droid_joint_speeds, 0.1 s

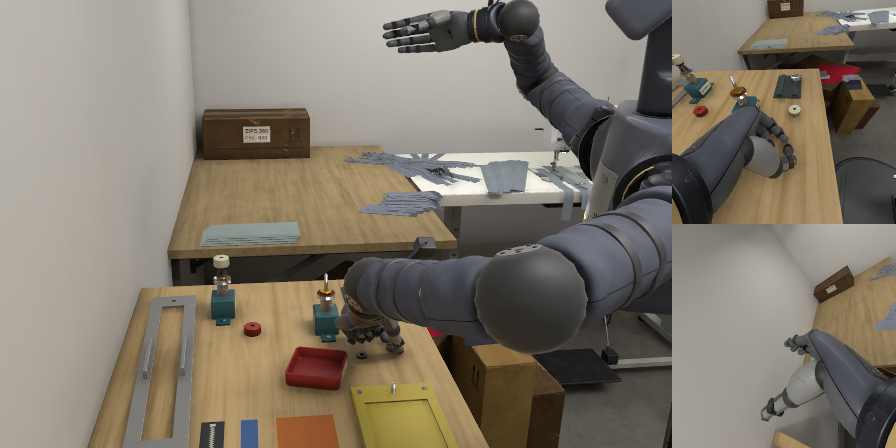R joints 120 72 -68 137 -126 96 -27, 462 -292 462, 91 37 -17, 37 -93 -4, 96, tips 15 -12 123, 21 106 124, 4 106 125, -13 107 122, -28 104 102. L joints 94 56 -114 114 117 -31 -3, 422 99 16, -38 -33 -87, -66 75 0, 12, tips 15 -28 125, 15 -66 126, 7 -44 69, -10 -41 62, -22 -40 56. Torso joints 631. Base. Camera 345 1055 545, 16 -93 -33, -98 -17 1

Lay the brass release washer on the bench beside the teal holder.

[0.00, 0.00, 0.00, 0.00, 0.00, 0.00, 0.00, 0.00, 0.000, 0.000, 0.000, 0.000, 0.000, 0.000, 0.000, 0.000, 0.000, 0.000, 0.000, 0.000, 0.000, 0.000, 0.000, 0.00, 0.00, 0.00, 0.00, 0.00, 0.00, 0.00, 0.87, 0.000, 0.000, 0.000, 0.000, 0.000, 0.000, 0.000, 0.000, 0.000, 0.001, 0.002, 0.015, 0.000, 0.000, 0.000, 0.000, 0.000, 0.000, 0.00]
